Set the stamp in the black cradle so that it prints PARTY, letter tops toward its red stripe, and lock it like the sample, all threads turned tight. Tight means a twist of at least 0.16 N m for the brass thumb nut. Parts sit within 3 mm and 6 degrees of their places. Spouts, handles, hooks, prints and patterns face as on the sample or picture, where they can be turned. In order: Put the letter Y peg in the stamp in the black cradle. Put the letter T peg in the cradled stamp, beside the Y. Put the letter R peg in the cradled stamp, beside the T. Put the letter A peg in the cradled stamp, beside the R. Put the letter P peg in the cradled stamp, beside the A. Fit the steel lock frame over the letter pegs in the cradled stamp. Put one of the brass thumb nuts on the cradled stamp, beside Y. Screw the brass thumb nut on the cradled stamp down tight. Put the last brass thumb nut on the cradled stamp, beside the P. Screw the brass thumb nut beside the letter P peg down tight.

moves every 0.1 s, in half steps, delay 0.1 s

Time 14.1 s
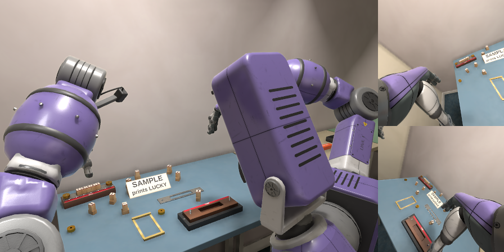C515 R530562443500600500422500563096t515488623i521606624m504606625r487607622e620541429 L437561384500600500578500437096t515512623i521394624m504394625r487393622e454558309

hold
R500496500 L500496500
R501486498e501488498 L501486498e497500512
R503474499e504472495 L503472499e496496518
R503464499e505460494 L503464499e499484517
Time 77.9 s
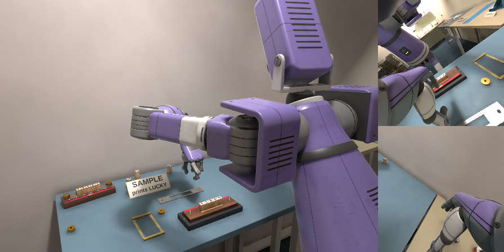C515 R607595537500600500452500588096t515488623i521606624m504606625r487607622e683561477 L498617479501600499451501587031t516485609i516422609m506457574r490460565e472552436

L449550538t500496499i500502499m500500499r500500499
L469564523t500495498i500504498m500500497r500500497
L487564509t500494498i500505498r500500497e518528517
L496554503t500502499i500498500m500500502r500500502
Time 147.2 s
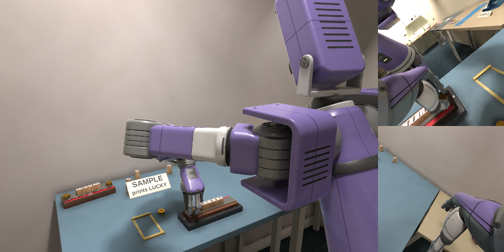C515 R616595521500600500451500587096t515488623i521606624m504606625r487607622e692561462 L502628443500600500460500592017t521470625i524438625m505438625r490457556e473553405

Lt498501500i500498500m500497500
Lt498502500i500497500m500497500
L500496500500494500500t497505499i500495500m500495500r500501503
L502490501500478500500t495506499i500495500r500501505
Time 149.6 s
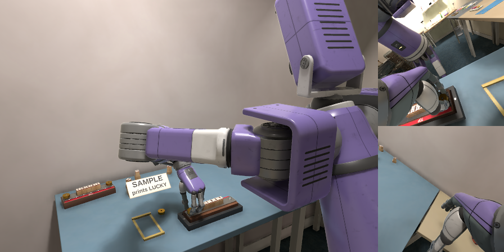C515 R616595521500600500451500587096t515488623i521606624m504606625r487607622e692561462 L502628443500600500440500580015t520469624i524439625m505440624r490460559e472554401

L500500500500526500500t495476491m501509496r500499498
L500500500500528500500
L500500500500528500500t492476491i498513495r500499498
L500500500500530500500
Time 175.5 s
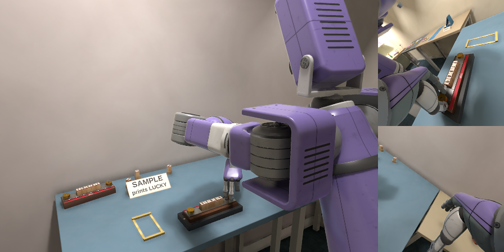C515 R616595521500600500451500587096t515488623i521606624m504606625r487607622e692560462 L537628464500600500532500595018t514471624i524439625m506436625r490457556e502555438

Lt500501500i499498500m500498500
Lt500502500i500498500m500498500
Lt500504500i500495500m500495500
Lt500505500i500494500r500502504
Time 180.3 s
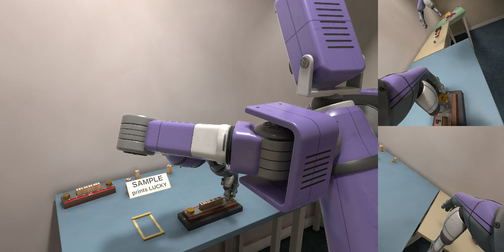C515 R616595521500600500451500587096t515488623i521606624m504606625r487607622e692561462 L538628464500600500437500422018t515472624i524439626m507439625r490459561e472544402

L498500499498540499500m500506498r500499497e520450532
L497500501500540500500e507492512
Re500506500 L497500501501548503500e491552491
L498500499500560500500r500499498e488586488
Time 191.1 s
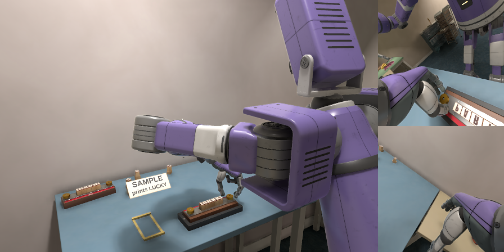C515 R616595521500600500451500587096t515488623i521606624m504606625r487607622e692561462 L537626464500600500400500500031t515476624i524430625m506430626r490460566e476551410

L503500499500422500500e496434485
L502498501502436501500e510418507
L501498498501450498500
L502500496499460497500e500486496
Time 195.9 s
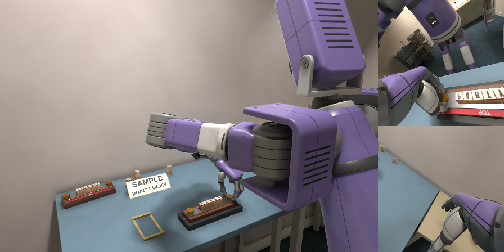C515 R616595521500600500451500587096t515488623i521606624m504606625r487607622e692561462 L538628464501600500429501570017t515471624i524438626m506440625r490457556e489554428

L497498501501606503500e563492554
L497498501501606503500t500490498
L497500501502604501500m500505498e546482533
L499500502500588500500t500495499i499504499m500502499
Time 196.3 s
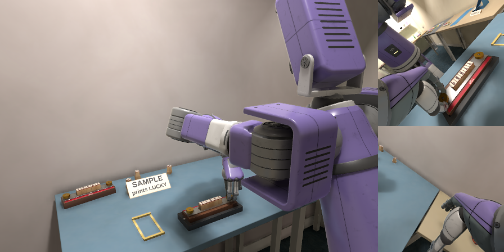C515 R616595521500600500451500587096t515488623i521606624m504606625r487607622e692561462 L538628464501600500492500600017t515471624i524438626m506440625r490457556e499553436

L499498502499562502500t501500500i500499500m500501500
L499500502502532501500t501501500m500499500
L499500502502512501500t500502500i500499500m500499500
Lt500503500i500499500m500498500
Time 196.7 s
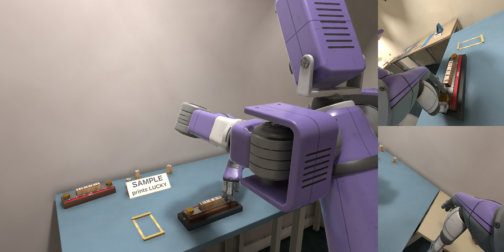C515 R616595521500600500451500587096t515488623i521606624m504606625r487607622e692561462 L538628464501600500540500592020t515472624i525435626m506438626r490457556e504550439

Lt500504500i500497500m500498499
Lt500504500i499494499m500492499r500501504
Lt500501500i499496499m500492499r500501505
Lr500500506
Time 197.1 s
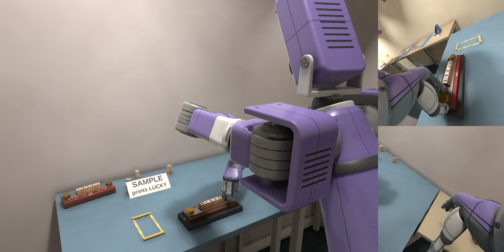C515 R616595521500600500451500587096t515488623i521606624m504606625r487607622e692561462 L538628464500600500540500591029t515476624i524431626m506432625r490458558e505550439

L500498500500494500500m500499500r500501506
L500490500500478500500m500502500
L500486500500456500500m500502500r500501503e485496491
L498492499500426500500r500501502e473500483
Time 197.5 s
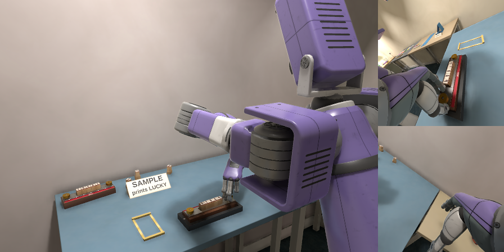C515 R616595521500600500451500587096t515488623i521606624m504606625r487607622e692561462 L538626464500600500529500596031t515476624i524430625m506430625r490459565e503550438

L500498500500402500500e458510471
L500500500501396498500
L500500500501394498500e438508449
L501500498500398500500
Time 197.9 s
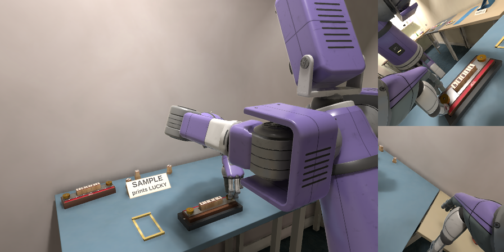C515 R616595521500600500451500587096t515488623i521606624m504606625r487607622e692561462 L538626464500600500458500591030t515476624i524430625m506430625r490460566e492552430

L498500499500396500500e439498438
L498502499501394498500
L500500500501394498500e444486427
L500500500501396498500
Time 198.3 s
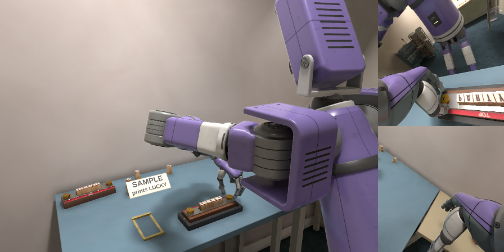C515 R616595521500600500451500587096t515488623i521606624m504606625r487607622e692561462 L537626464499600500410499543030t515476624i524430625m506430625r490460566e482552419

L501498498501402498500e465466442
L501500498500414500500
L500500500500428500500
Re500498500 L502500501501438498500e512426503
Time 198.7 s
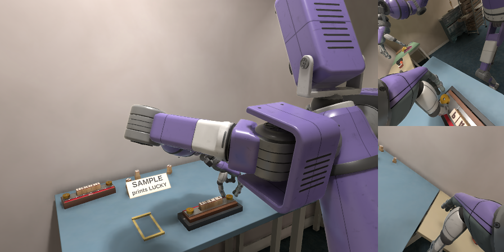C515 R616595521500600500451500587096t515488623i521606624m504606625r487607622e692561462 L537626464499600500407499464030t515476624i524430625m506430625r490460566e474541407

L503498499501458498500
L500498500500472500500e526440521
L500500500500478500500e532446526
L499500497500480500500e523468517
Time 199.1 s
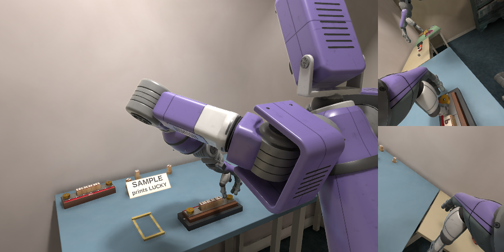C515 R616595521500600500451500587096t515488623i521606624m504606625r487607622e692561462 L537626464500600500422500438030t515476624i524430625m506430625r490460566e480527411

L502500496498480499500e499498497
L502500501500480500500
L501500503500480500500
L497500501500480500500
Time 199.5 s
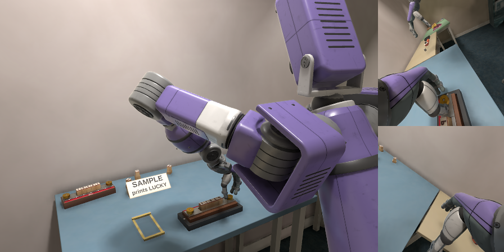C515 R616595521500600500451500587096t515488623i521606624m504606625r487607622e692561462 L538626464500600500431500427030t515476624i524430625m506430625r490460566e476532408

L500500500500480500500
L500500500500478500500
L500502500499452502500
L500502500499418502500e486582487
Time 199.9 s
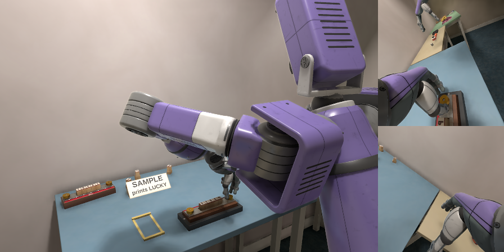C515 R616595521500600500451500587096t515488623i521606624m504606625r487607622e692561462 L538626464500600499442500418030t515476624i524430625m506430625r490460566e473539404

L497498501502398501500
L499498502503392499500e526560548
L501500503502396501500
L502500501499396502500e554540583
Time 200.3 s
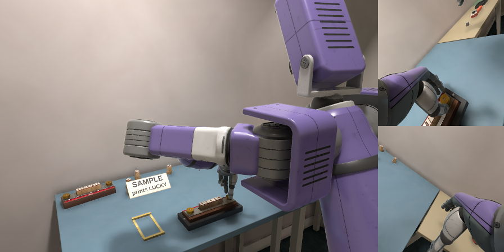C515 R616595521500600500451500587096t515488623i521606624m504606625r487607622e692561462 L537626464501600500520500402030t515476624i524430625m506430625r490460566e477558411

L503506499499418502500e553526571
L503514499499446502500
L503512499499472502500e521536516
Le506550492
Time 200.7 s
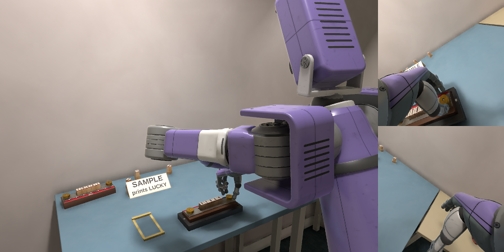C515 R616595521500600500451500587096t515488623i521606624m504606625r487607622e692561462 L537627464501600500566500424030t515476624i524430625m506430625r490460566e484562420

L501502498e501558478
L498502499500500500500e503560475
Le506558474
Lt500497500i500503500m500504500e508550479
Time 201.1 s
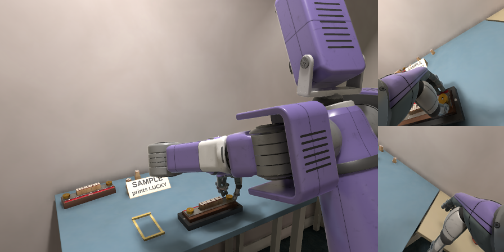C515 R616595521500600500451500587096t515488623i521606624m504606625r487607622e692561462 L537628464501600500569500427030t515476624i524430625m506430625r490460566e485578415

L500502500t500496500i500504500m500505500
Lt500496500i500504500m500505500
Lt500496500i500504500m500505500e501492503
L500502500500506500500t500501500i500504500m500505500
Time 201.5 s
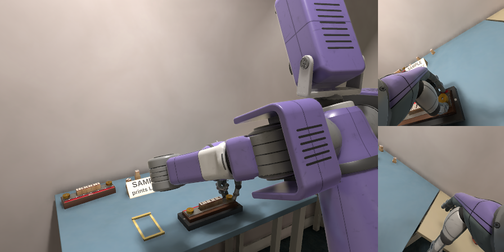C515 R616595521500600500451500587096t515488623i521606624m504606625r487607622e692561462 L537628464500600500569500427023t515473624i524434625m506435625r490460566e486580414

L500502500500520500500i500504500m500505500
L500500500500540500500i500504500m500499500
L501500498500572500500i500504500m500499500
L500502500500596500500t499498500i500501500m500501500
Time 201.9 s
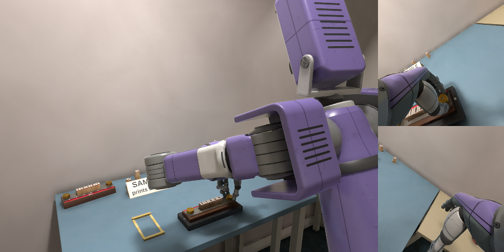C515 R616595521500600500451500587096t515488623i521606624m504606625r487607622e692561462 L538628464500600500550500413022t516474625i524438625m506437626r490460566e480576408

L500500500500604500500t500494499i499502499m500504499r500500499
L501500498501604498500t500490498i499503499m500506498r500500497e459442441
L501500498499602497500t500488497i499505498m500507497
L501498498499596497500r500500497e484426492
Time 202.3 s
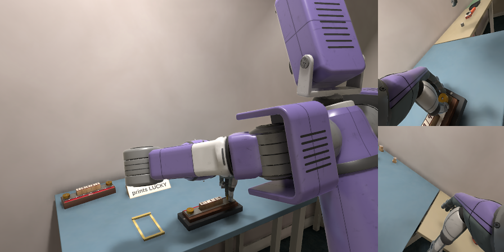C515 R616595521500600500451500587096t515488623i521606624m504606625r487607622e692561462 L538628464499600500484500401019t516473624i523438625m506439626r490460565e472567397

L500498500499580497500i499506498r500500497e496420518
L497498501501568498500
L497498501501562498500r500500497
L496498503500564500500e509504522
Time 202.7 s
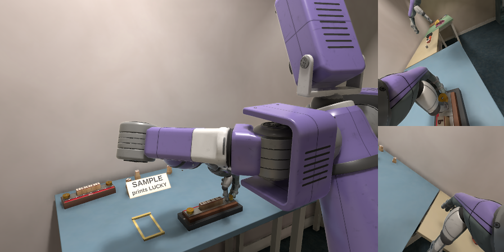C515 R616595521500600500451500587096t515488623i521606624m504606625r487607622e692561462 L538628464500600500424500434018t516472624i524438625m507438625r490460561e471551401

L499498502500568500500r500499497e507546512
L500498500498572499500
L498498499498584499500
L500498500500596500500r500499498
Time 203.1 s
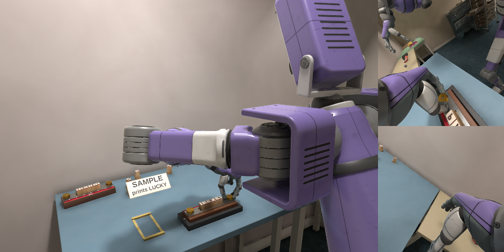C515 R616595521500600500451500587096t515488623i521606624m504606625r487607622e692561462 L537628464500600500402500481018t517471624i524438625m507438626r490459558e474559406

L500498500500606500500
L500498500500608500500e556508579
L500498500500606500500t498491497m499507497r500498499
L499498502499606502500e563492574
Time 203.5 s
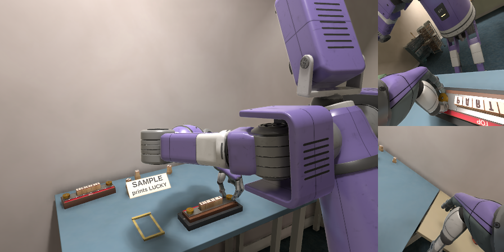C515 R616595521500600500451500587096t515488623i521606624m504606625r487607622e692561462 L538628464501600500418501557018t517472624i524438625m507438625r490458556e485562422

L499500502501606503500e562480567
L499498502501606503500
L499498502501606503500e557482549
L499498502501608503500t498492498i500505498
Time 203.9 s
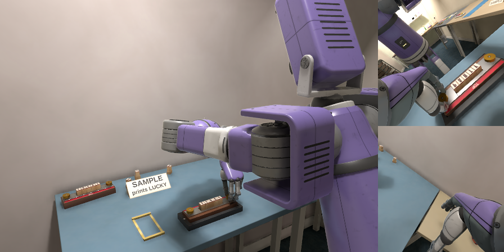C515 R616595521500600500451500587096t515488623i521606624m504606625r487607622e692561462 L538628463501600500483500599018t516472624i523438625m506438625r490456555e498559434

L499496502501584503500t499496499i500502499m500503499
L499496502501556503500t501500500i500499500m500499500e521484516
L499498502501534503500t501501500
Lt500501500i500498501m500498500
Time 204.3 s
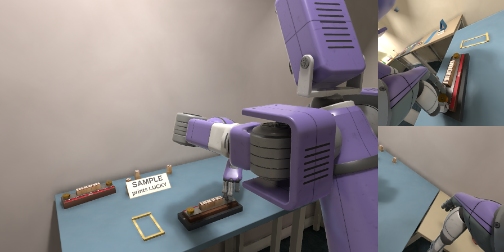C515 R616595521500600500451500587096t515488623i521606624m504606625r487607622e692561462 L538628464501600500538500593020t516473624i524438625m506437626r490456555e503556438

Lt500502500i500497500m500498500
Lt500504500i500496500m500496500
Lt500503500
Lt499501500i500496500m500495499r500502504
